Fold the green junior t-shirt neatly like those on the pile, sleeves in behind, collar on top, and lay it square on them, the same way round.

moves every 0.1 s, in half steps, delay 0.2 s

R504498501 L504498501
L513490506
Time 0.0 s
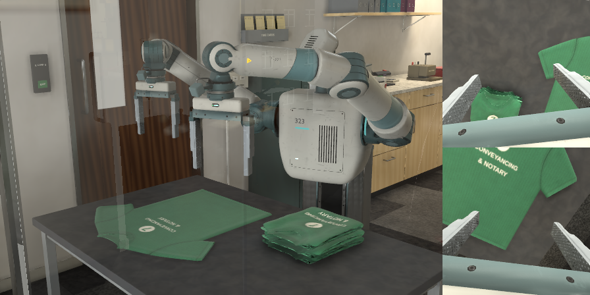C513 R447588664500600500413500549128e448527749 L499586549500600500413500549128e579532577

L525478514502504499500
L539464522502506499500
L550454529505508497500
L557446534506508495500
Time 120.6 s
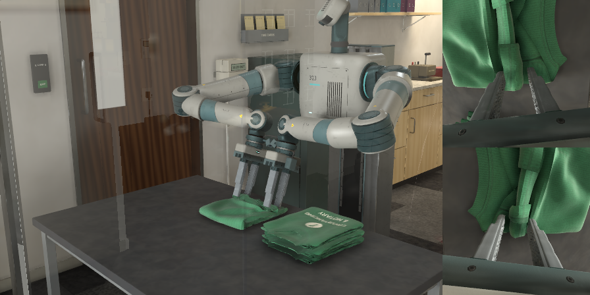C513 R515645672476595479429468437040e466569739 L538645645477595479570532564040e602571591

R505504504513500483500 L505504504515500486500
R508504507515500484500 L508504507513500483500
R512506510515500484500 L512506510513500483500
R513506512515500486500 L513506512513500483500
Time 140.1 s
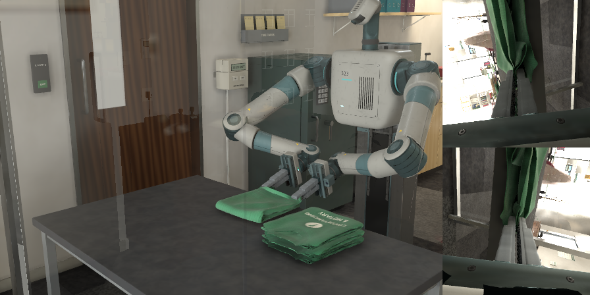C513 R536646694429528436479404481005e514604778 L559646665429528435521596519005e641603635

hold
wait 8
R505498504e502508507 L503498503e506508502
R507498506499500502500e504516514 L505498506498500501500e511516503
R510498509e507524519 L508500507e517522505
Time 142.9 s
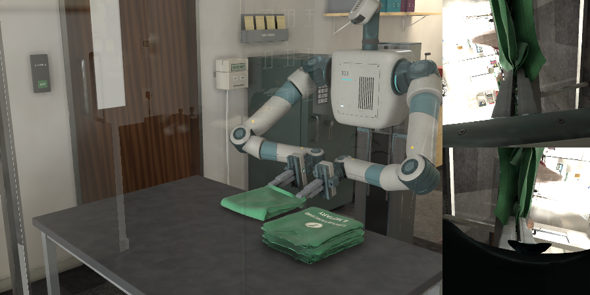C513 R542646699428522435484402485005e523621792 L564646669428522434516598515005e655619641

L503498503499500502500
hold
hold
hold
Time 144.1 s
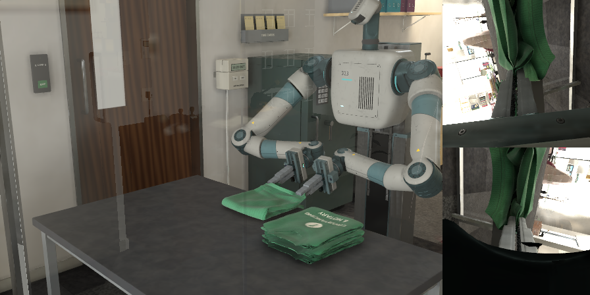C513 R541643698429531436477405479005e523622794 L563643668429531437524595521005e658620641

R486476485512500487500 L487476488512500489500
R484472485513500485500 L483474487513500485500
R479470481513500485500 L480470484513500483500
R475468478515500484500 L477468480515500484500
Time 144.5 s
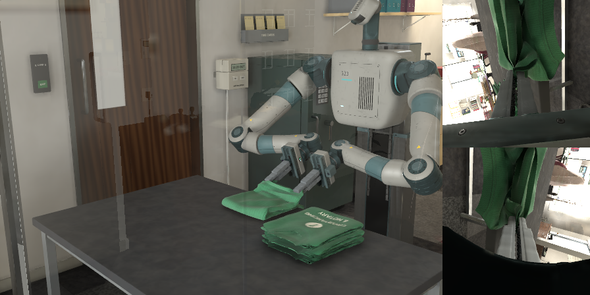C513 R538639696432541439470409473005e520619792 L560639666432540439530592527005e656616639

R470466474515500484500 L475466478515500484500
R471464472515500484500e471450472 L474464476515500484500
R467462469513500483500e467438469 L471462472515500484500e469440472
R466460467513500483500e467436469 L469460472515500484500e467434471
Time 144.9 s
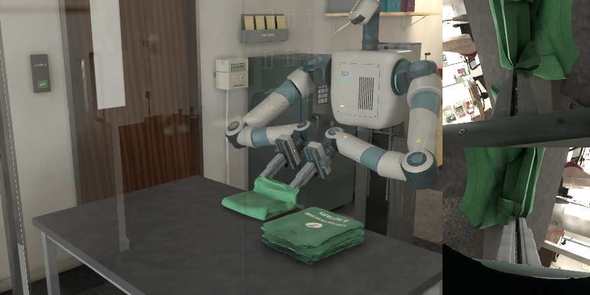C513 R533634691437553443461415465005e516612788 L556634662437552443539585535005e651610635

R466458467515500484500 L467458471515500484500
R464456466515500484500 L467458471513500483500
R464456466515498484500 L465458471513500483500
R462458466513500483500 L465458469515500484500
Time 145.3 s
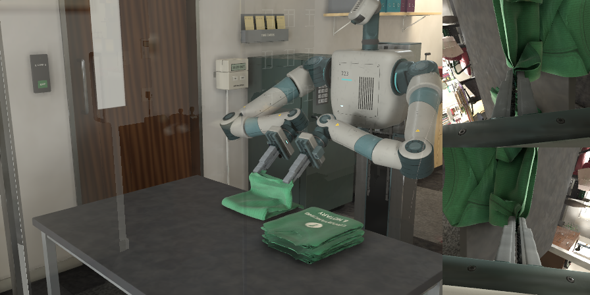C513 R527627685442563448453422458005e511602782 L550628657442563448547578542005e646600631

R462458466513500483500 L465460469515500486500
R462458468513500483500 L467460469515500486500
R464460468515500484500 L467462469515500486500
R467462469515500486500 L469464472515500484500
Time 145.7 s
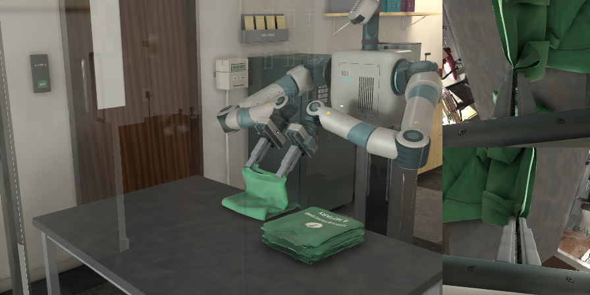C513 R520621679449573454446432451005e509594777 L544621651449572454554569548005e641592629

R469464470513500485500 L470466474515500484500
R471466472513500485500 L472466475513500485500
R468466474513500483500 L472468475513500485500
R471466472513500485500 L471470477513500485500
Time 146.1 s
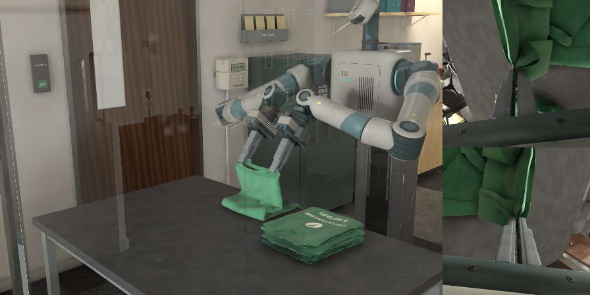C513 R514615674456581461440441446005e508586772 L538615646456581461560559554005e636585629

R471468472513500485500 L471470477515500486500
R471468472513500485500 L474472476515500486500
R472468475513500485500 L474470476513500485500
R472468475513500485500 L474472476513500485500
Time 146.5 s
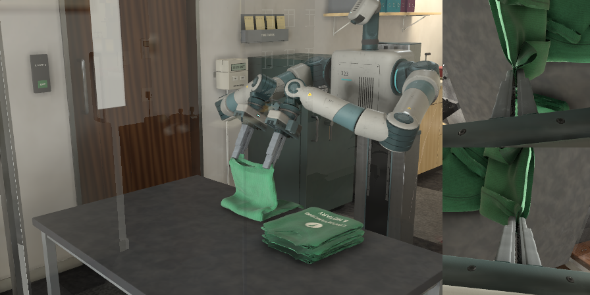C513 R509610669464588468435452441004e508580766 L533611642464588468565548558005e631578630

R472470475515500486500 L474472476513500485500
R474472476513500485500 L475474478513500485500
R482478484509500490500 L484480485509500490500
hold
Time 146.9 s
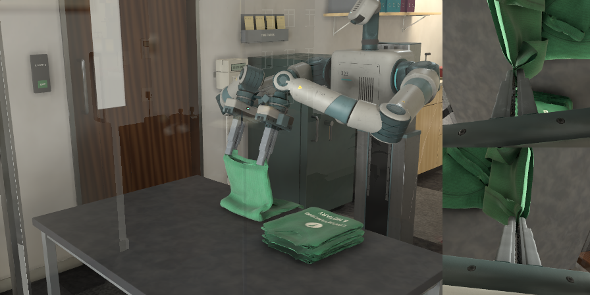C513 R504605664473593476431464438004e509572759 L528606637472593475569537562005e624572632

R498494499
hold
hold
hold
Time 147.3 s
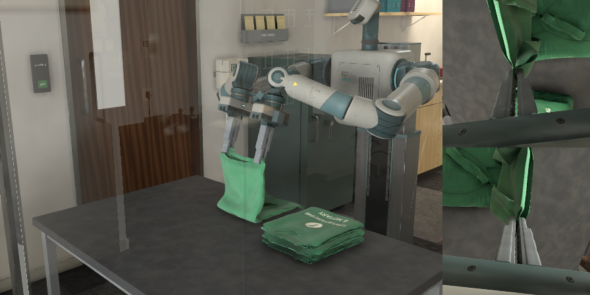C513 R502603663475594477430466437004e510570757 L527605636474594477570535562005e622570633

R500498500 L498498499
R490492491 L488492490501500498500
R479486481502500499500 L479486479
R472482475 L473484473502500499500
